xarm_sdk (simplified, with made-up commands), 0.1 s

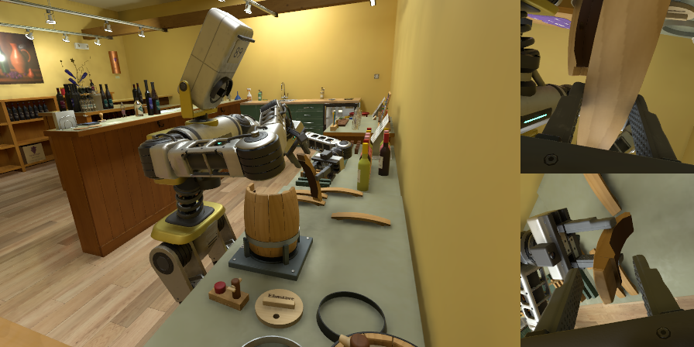R 331 129 298, 27 57 -78, -34 -70 -63, 50. L 354 181 221, -42 -88 -25, 90 -43 0, 44. Base. Camera 557 -791 554, -36 88 -31, 93 37 -5
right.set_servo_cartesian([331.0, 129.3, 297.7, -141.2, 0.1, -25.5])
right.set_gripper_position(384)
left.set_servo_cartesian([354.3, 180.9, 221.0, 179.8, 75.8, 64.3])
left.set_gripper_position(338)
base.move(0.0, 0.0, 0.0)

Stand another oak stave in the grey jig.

right.set_servo_cartesian([333.9, 136.4, 288.7, -141.1, 0.0, -25.5])
left.set_servo_cartesian([354.1, 180.7, 221.3, 179.4, 75.8, 64.0])
left.set_gripper_position(261)
